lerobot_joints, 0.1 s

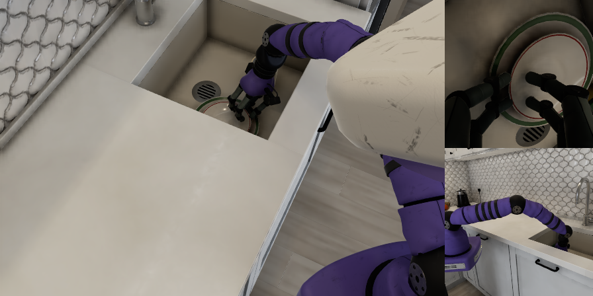R joints 8 73 19 61 -1 51 -101, 678 88 39, -5 31 -95, -16 94 31, 17, tips 19 -17 145, 18 16 145, -18 16 145, -18 -16 145. Torso joints 539. Camera -34 414 1100, 50 -19 -85, -32 -95 2
{"j1.pos": 8.4, "j2.pos": 72.7, "j3.pos": 19.3, "j4.pos": 61.1, "j5.pos": -0.9, "j6.pos": 51.0, "j7.pos": -101.1, "grip.pos": 13, "thumb_x.pos": 18.6, "thumb_y.pos": -16.5, "thumb_z.pos": 144.7, "index_x.pos": 18.4, "index_y.pos": 16.1, "index_z.pos": 145.4, "middle_x.pos": -18.4, "middle_y.pos": 16.3, "middle_z.pos": 145.0, "ring_x.pos": -18.4, "ring_y.pos": -16.4, "ring_z.pos": 145.1, "t1.pos": 538.9}

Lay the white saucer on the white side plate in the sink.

{"j1.pos": 8.0, "j2.pos": 72.0, "j3.pos": 18.8, "j4.pos": 61.3, "j5.pos": -1.3, "j6.pos": 51.2, "j7.pos": -100.5, "grip.pos": 23, "thumb_x.pos": 18.6, "thumb_y.pos": -22.5, "thumb_z.pos": 146.2, "index_x.pos": 18.4, "index_y.pos": 23.2, "index_z.pos": 146.2, "middle_x.pos": -18.4, "middle_y.pos": 23.3, "middle_z.pos": 146.6, "ring_x.pos": -18.4, "ring_y.pos": -24.9, "ring_z.pos": 146.1, "t1.pos": 538.9}
